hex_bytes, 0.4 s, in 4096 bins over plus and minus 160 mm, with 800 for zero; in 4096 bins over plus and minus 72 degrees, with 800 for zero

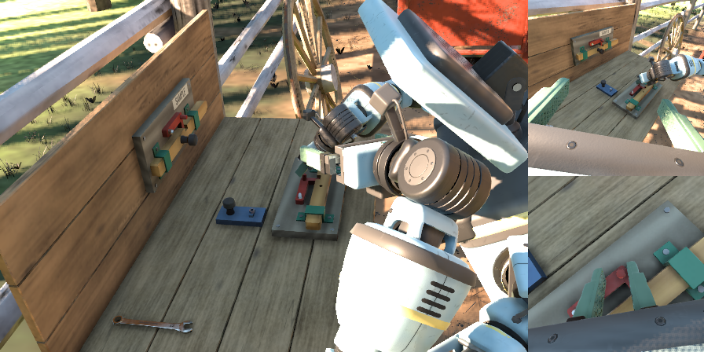R 41 735 1155, -43 81 40, 65 -3 76, 28. L 82 374 634, -38 29 88, 93 12 36, 110. Base. Camera 812, -5 54 84, 100 9 0

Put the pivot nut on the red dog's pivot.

8EF58779987E6E4418BF2800800800800800800000800800800
